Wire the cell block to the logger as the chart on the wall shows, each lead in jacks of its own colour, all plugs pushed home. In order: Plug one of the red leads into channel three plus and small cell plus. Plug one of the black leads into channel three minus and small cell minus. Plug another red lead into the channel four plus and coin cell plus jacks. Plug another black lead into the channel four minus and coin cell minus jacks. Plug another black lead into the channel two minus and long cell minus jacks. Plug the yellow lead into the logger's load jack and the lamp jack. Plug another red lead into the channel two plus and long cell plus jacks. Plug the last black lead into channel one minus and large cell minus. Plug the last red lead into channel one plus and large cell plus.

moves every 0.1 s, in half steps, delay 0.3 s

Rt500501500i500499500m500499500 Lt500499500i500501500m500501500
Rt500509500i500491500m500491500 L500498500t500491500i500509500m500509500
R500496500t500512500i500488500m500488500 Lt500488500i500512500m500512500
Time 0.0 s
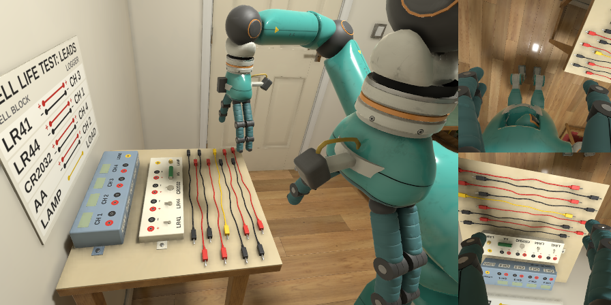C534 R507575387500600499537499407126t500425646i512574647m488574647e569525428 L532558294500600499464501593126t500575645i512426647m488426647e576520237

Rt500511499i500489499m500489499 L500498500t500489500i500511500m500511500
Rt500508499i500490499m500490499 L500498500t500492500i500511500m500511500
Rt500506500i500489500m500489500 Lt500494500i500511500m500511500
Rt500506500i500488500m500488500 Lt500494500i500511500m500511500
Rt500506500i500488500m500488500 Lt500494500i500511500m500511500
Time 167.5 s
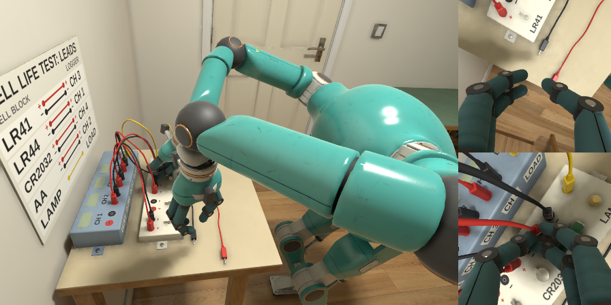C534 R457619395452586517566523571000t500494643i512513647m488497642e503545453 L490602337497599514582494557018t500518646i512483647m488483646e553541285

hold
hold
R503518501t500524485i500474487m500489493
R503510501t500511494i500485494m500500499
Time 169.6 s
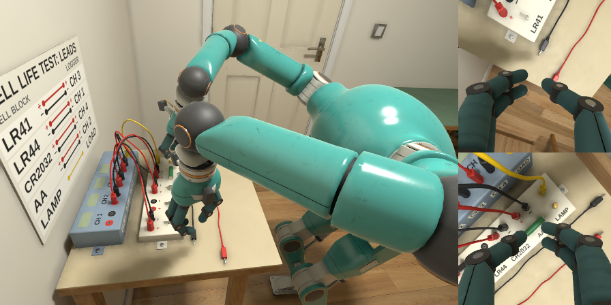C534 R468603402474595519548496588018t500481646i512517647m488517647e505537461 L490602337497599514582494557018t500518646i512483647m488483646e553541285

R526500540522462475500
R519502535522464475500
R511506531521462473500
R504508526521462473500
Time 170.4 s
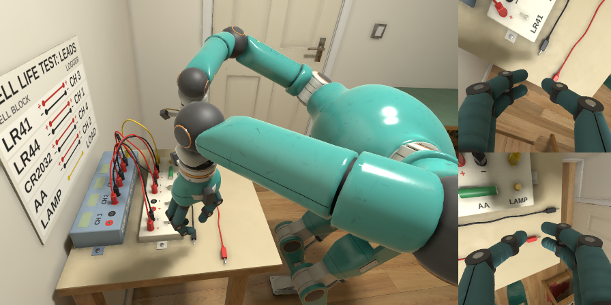C534 R477604418492592538488461591018t500481646i512517647m488517647e504539465 L490602337497599514582494557018t500518646i512483647m488483646e553541285

R496512521521462476500e505490476
R496512521521462476500e503494477
R497512523521462476500e502496480
R497512523521462476500e503494477
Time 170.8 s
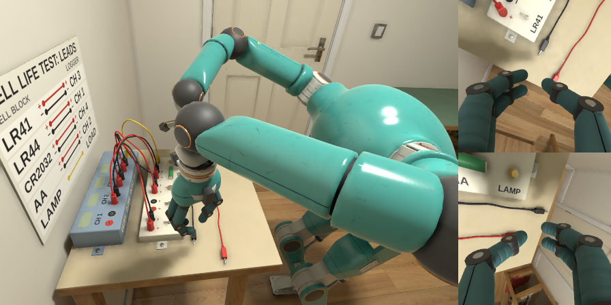C534 R477607424496585553452452574018t500481646i512517647m488517647e504539461 L490602337497599514582494557018t500518646i512483647m488483646e553541285

R496512521521462476500e501498483
R498512520521462476500
R499514522521464476500
R498520520517468478500
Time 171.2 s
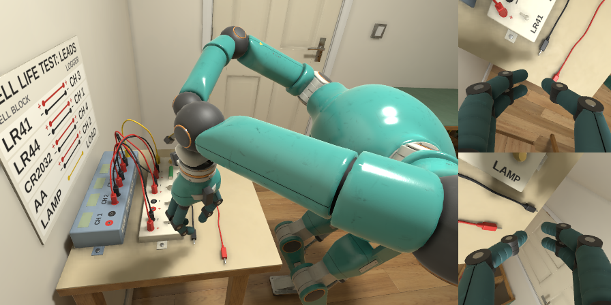C534 R476609429494576564425454548018t500481646i512517647m488517647e505537456 L490602337497599514582494557018t500518646i512483647m488483646e553541285

R499526514515474482500
R500528507508484490500
R499522503
R500512500
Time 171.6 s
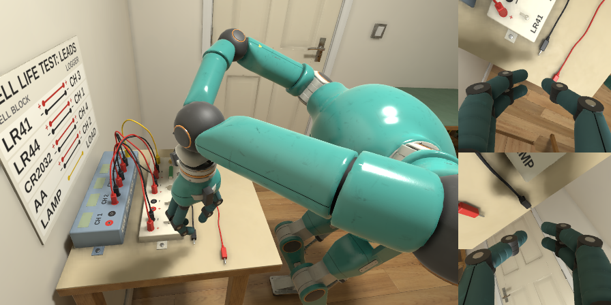C534 R475613434488568573408464518018t500481646i512517647m488517647e504539454 L490602337497599514582494557018t500518646i512483647m488483646e553541285

R500504500500500500500
hold
hold
R498516508
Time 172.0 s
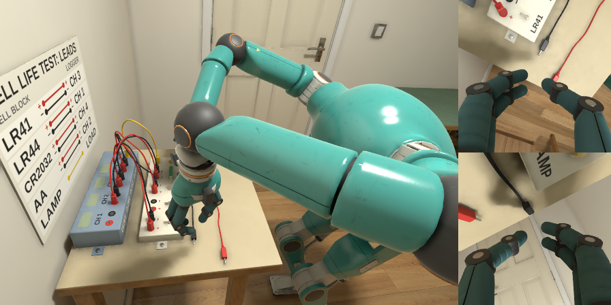C534 R475617435485566574406468510018t500481646i512517647m488517647e503542453 L490602337497599514582494557018t500518646i512483647m488483646e553541285

R496534516
R495542519
R494542517
R496534509
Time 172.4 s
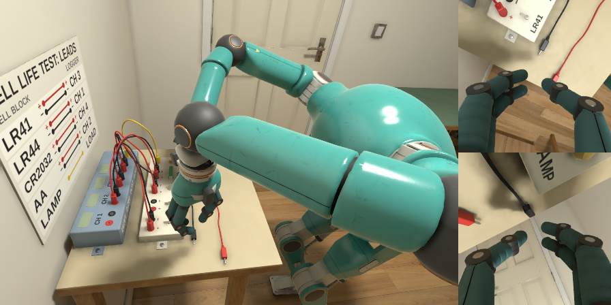C534 R475619436485565574406468510018t500481646i512517647m488517647e503543454 L490602337497599514582494557018t500518646i512483647m488483646e553541285

R499522503
R500510500
R499510498
R497510499
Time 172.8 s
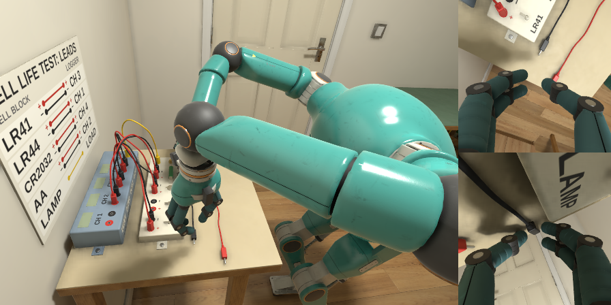C534 R474628439486565574406468510017t500483645i512517647m488517647e501548455 L490602337497599514582494557018t500518646i512483647m488483646e553541285

Rt500497501
Rt500496502
hold
Rt500500502i500495500m500496500
Rt500502501m500495500
Rt500503501i500495500m500495500
Rt500503501i500494500m500495500
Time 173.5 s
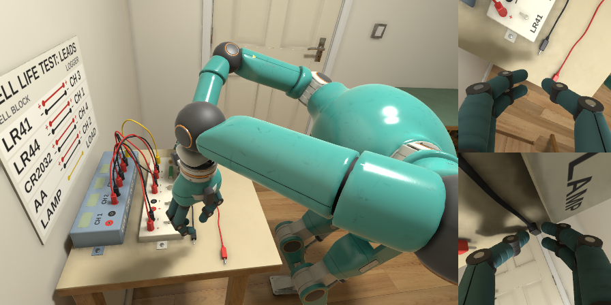C534 R474628439486565575406468510015t500485644i512517647m488517647e501549455 L490602337497599514582494557018t500518646i512483647m488483646e553541285

R498506501t500498501i500499500m500495500
Rm500495500
Rm500494500
Rt500506498i500494498m500496498
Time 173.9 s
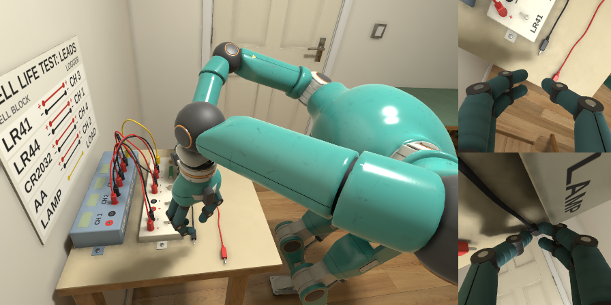C534 R474628439486565574406468510007t500489645i512512647m488512647e501549454 L490602337497599514582494557018t500518646i512483647m488483646e553541285

Rt500518492i500484493m500488493
Rt500528484i500475488m500481488
Rt500528483i500472486m500482489
Rt500526483i500471485
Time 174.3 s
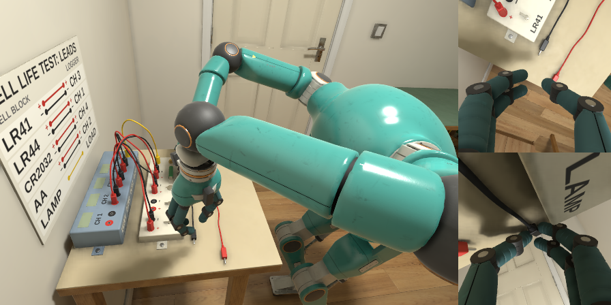C534 R474628439485565574406467510003t500489645i512512647m488505647e501549455 L490602337497599514582494557018t500518646i512483647m488483646e553541285

Rt500525484m500487492
hold
hold
hold
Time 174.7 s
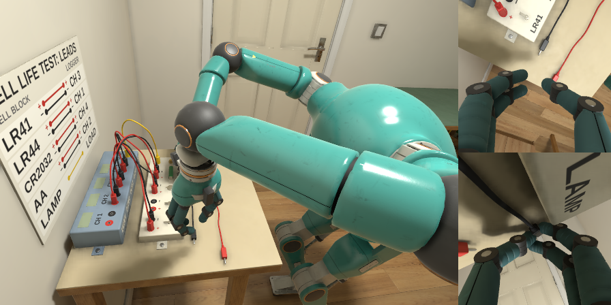C534 R474628439485565574406467510000t500494643i512513647m488498642e501549455 L490602337497599514582494557018t500518646i512483647m488483646e553541285

R498502501
R498492501
R500480500499500498500 L499502503497500499500
R511470503490502499500t500520489i500473487m500491495 L500506516488504500500
R524468509478504499500t500514493i500478490m500495498 L502512534477510500500
R536476518465508500500t500508496i500482492m500499500e520456584 L501518553463514501500e448474561
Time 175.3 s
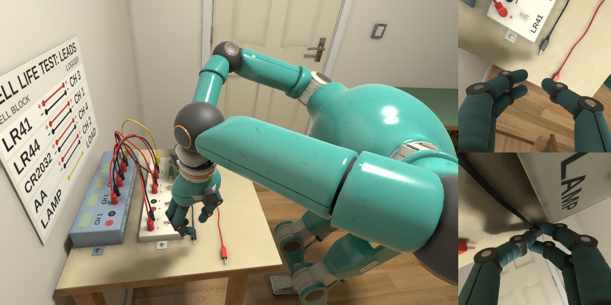C534 R474627439485566574406468510000t500494643i512513647m488498642e501548455 L490602337497599514582494557018t500518646i512483647m488483646e553541285

R545484524455510499500t500510495i500481492m500498499 L502522562457516502500e438470584
R550486526451510499500t500514493i500479490m500495497 L501524564453518503500e434474600
R552488525451510499500t500518491i500477489m500492496 L501526564452516501500
R549490524451510499500t500521488i500475487m500490494 L501526564454516502500
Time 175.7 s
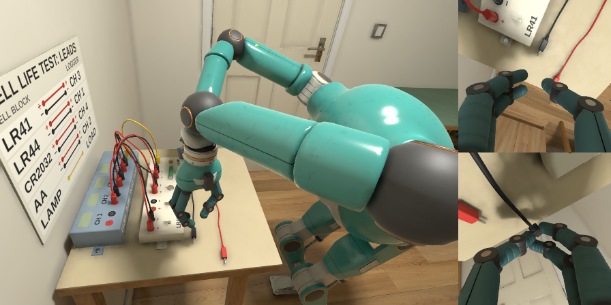C534 R480622441488579560407471520000t500492644i512513647m488499643e504541466 L490605345497600493586506550018t500518646i512483647m488483646e545538293

R550490526451510499500t500523486i500472485m500488493 L502526566454518502500
R553490527451508499500t500525484i500470484m500486492 L502526566453518503500
R550490526452508498500m500487492 L503526563454516502500
R549492524452510498500i500469483 L504528561456516501500
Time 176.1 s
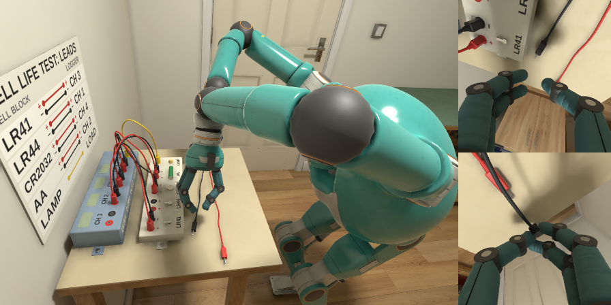C534 R491619446491596527409482536000t500493644i512513647m488498642e513537494 L490611358493591459592522533018t500518646i512483647m488483646e531534317

R545492520458508500500 L503526552462514502500
R529496513474506499500t500522487i500471485m500489494 L503516533475510501500e497518574
R513498506487502498500t500517491i500475488m500493497 L501508513
Rt500511495i500479491m500498499 L498502501498502501500
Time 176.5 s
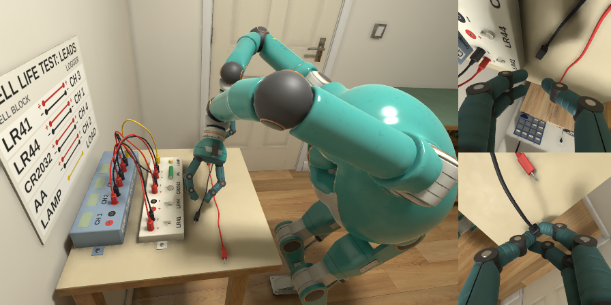C534 R503617451492599491411497546000t500494643i512513647m488497642e532544521 L491616371485572432594531512018t500518646i512483647m488483646e523538346

Rt500508497i500482492m500500499
Rt500509496m500499499 L500500500500500500500
hold
L497500502
